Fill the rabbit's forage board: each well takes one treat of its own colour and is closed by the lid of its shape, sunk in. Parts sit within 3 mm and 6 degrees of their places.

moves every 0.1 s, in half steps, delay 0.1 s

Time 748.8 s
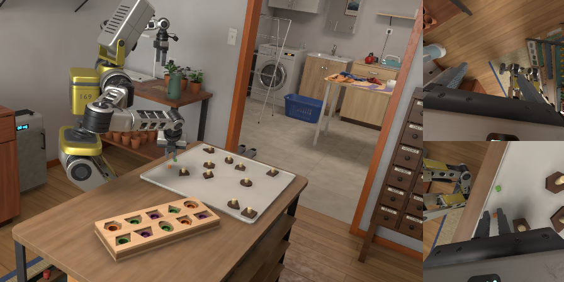C521 R480658598498588547600500506017e425600528 L442602786500600500537500407110e374562768

hold
R500510500500500500509
R500522500
R500532500
R500534500
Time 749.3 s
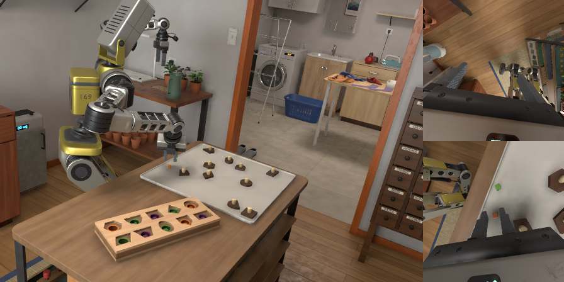C521 R480662598497588547600500506026e426600528 L442602786500600500537500407110e374562768

R498528499
R498516499
R500508500
hold
R500500500
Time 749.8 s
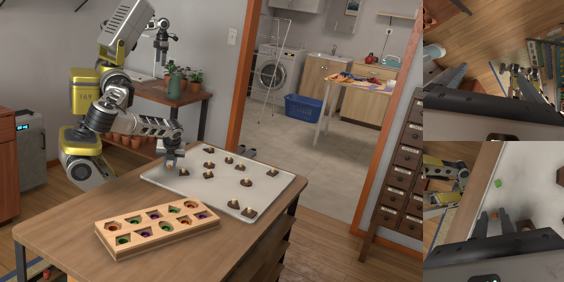C521 R479667598497588547600500506026e427599528 L442602786500600500537500407110e374562768

hold
R500500500500500500474
R500500500
hold
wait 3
R500480500
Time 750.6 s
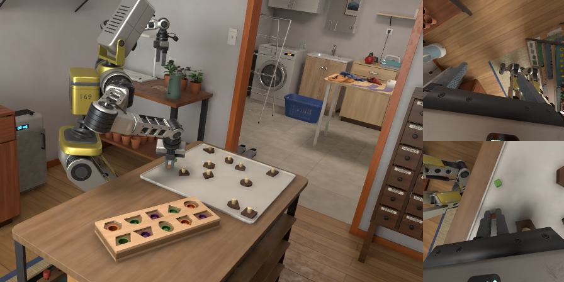C521 R479667598497588547600500506012e427599528 L442602786500600500537500407110e374562768

R500460500
R501444496e481510499
R502436487502502501500
R512444457502510501500
R519462423500516500500
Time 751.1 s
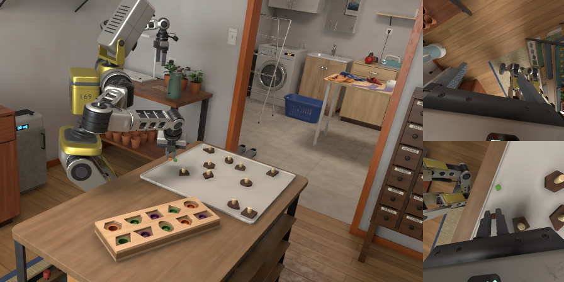C521 R480656597498588547600500505012e423600528 L442602786500600500537500407110e374562768

R523480381500522500500e435506507
R520494351500526500500e433508510
R510500334500530500500e439502512
R498502330499530502500e452502512
R485502331497530500500e463500510
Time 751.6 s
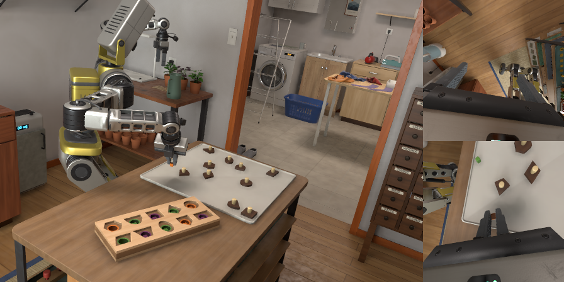C521 R483650564508588547599500484012e407601530 L442602786500600500537500407110e374562768

R474502335497530500500e474500508
R466502344497530500500e484500505
R460502354499528502500e493500502
R455502368499528502500
R452502379497530500500
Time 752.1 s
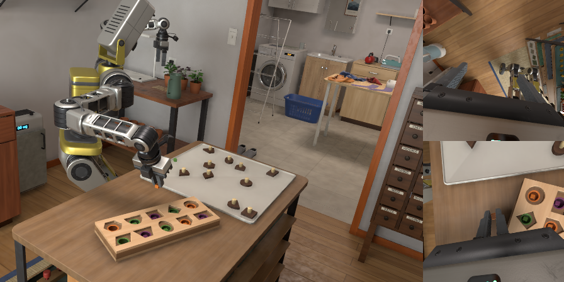C521 R475650521520588543590500457012e401602532 L442602786500600500537500407110e374562768

R450502392497530500500
R450502402499530502500
R452502413499530502500
R453504421497530500500
R456508431497528500500
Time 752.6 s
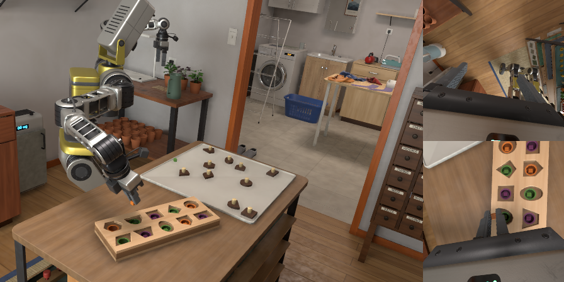C521 R461650493531588536575500434012e402601532 L442602786500600500537500407110e374562768

R464512441499524502500
R475522457499518502500
R483528473499512502500
R492524487499508502500
R498514496
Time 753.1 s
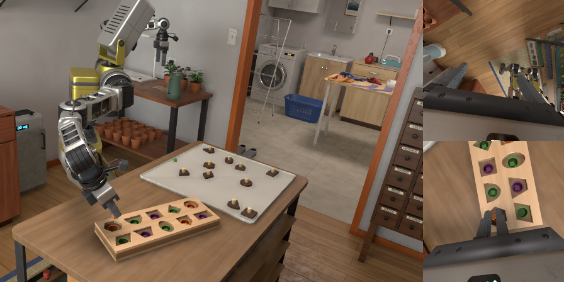C521 R452654480538588529561500421012e405603531 L442602786500600500537500407110e374562768

R498506499
hold
hold
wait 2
R503506500
R503510500
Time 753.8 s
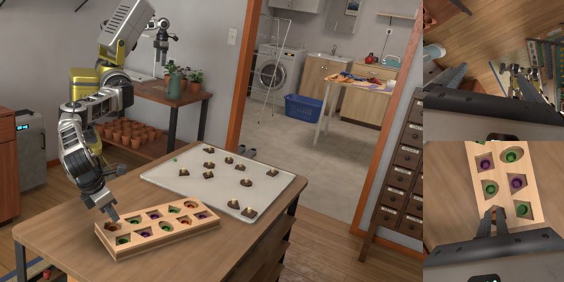C521 R451656479537588528560500420012e405603531 L442602786500600500537500407110e374562768

R500516500
R499518502
R500520500
R500520500
R500514500
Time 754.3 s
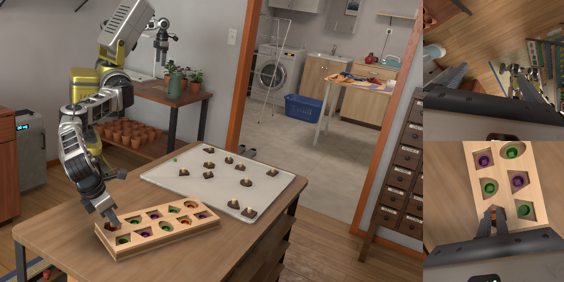C521 R452661479537588528560500420012e405606531 L442602786500600500537500407110e374562768

R500508500
R500504500
hold
hold
R500500500500500500515
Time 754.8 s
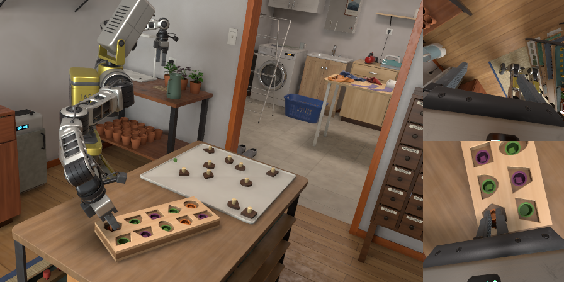C521 R452663479537588528560500420012e406607531 L442602786500600500537500407110e374562768

R500500500501500498505
R500498500
R499484502500500500500
R500468500
R500456500500498500500
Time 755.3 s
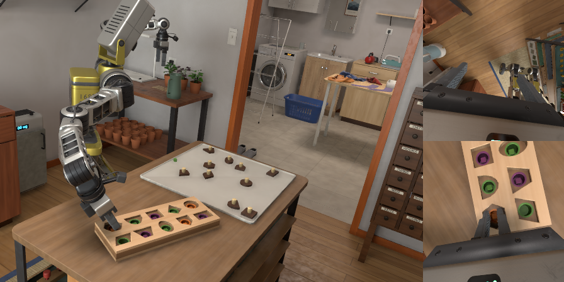C521 R452662479538588528560500420017e406606531 L442602786500600500537500407110e374562768

R504452505500496500500
R510464520499492502500e486486502
R517480535499484502500e484494505
R528492550500476500500e484500505 Le500502500
R536498563499472502500e486498505
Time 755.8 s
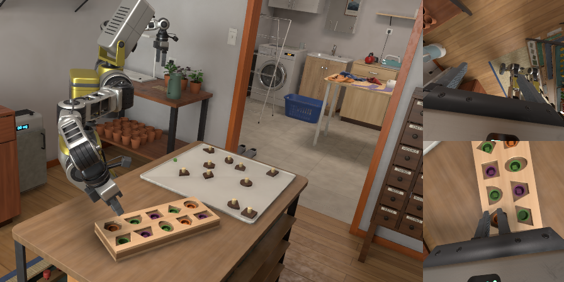C521 R454652483535589530565500424017e403602532 L442602786500600500537500407110e374563768

R543500573499470502500
R544500579499468502500
R545502585499468502500
R547500591497468500500
R548500600498468499500
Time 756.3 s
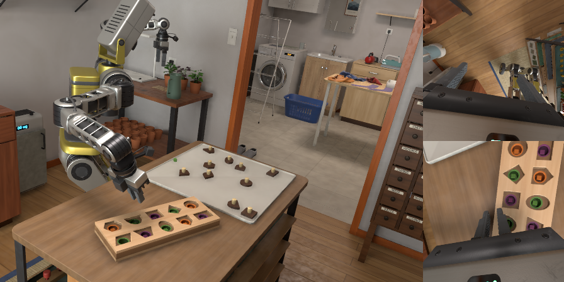C521 R465652503524590537584500445017e400601533 L442602786500600500537500407110e374562769

R548498607500468500500e511502495
R547500616499468502500e518502493
R545500625499468502500e525502493
R544498633497468500500e533498489
R539498643498468499500e544498487
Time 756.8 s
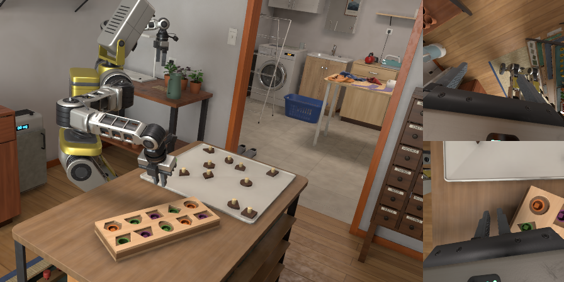C521 R479652533511591540596500473017e404600531 L442602786500600500537500407110e374562768

R533500651500470500500e554498487
R526500658500470500500e568500488
R515500659498468499500e581500490
R506500658498468499500e595500495
R495500652498468499500e606502501
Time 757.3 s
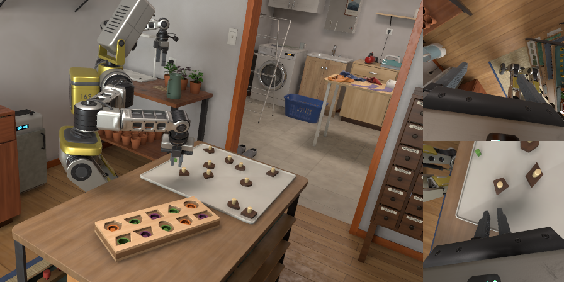C521 R488652573499592540600500502017e420600528 L442602786500600500537500407110e374562768

R487500644498470499500
R481506627500472500500
R481516605500474500500
R484526573500480500500
R490528547500488500500
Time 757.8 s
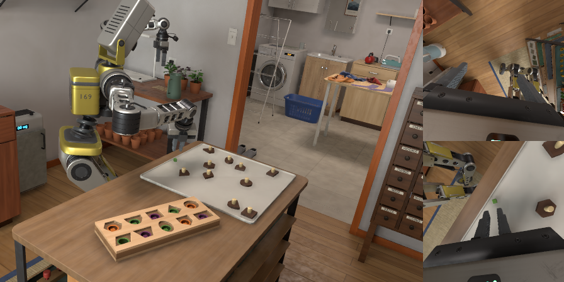C521 R485654609489593536595500530017e449600531 L442602786500600500537500407110e374562768

R496524522
R500516507501498498500
hold
hold
hold
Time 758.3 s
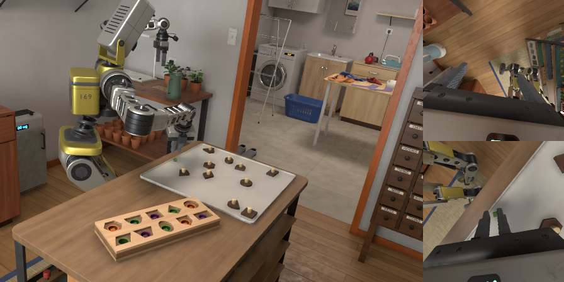C521 R483659616487593535593500536017e456601533 L442602786500600500537500407110e374562768

hold
R501510498500500500509
R500522500
R500532500
R500534500500502500500
R502526501
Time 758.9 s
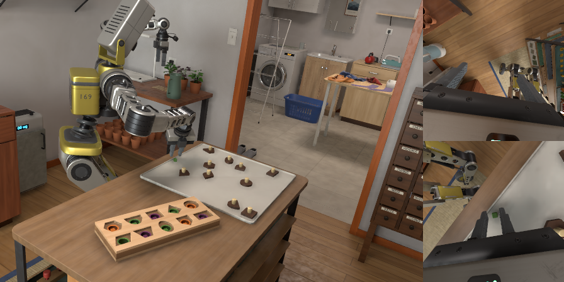C521 R483664616487593535594500535026e456601534 L442602786500600500537500407110e374562768

R500516500
R500508500
hold
hold
hold
R500500500500500500474
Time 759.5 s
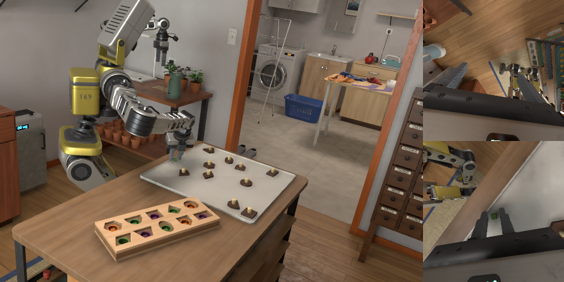C521 R484667616487593536594500535026e457601534 L442602786500600500537500407110e374562768

hold
hold
hold
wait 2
R500480500
R500458500
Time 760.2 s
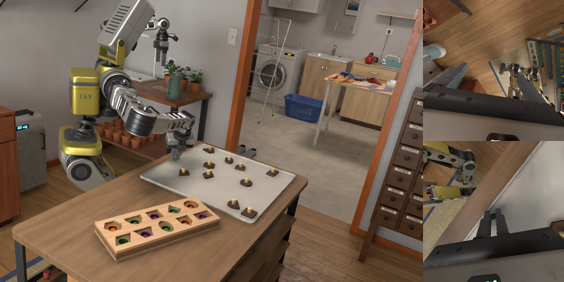C521 R483667616487593535594500535012e457601534 L442602786500600500537500407110e374562768

R502442497500502500500
R507436488500506500500
R523446462499522502500
R541462431499538502500
R556480392500554500500e408502473
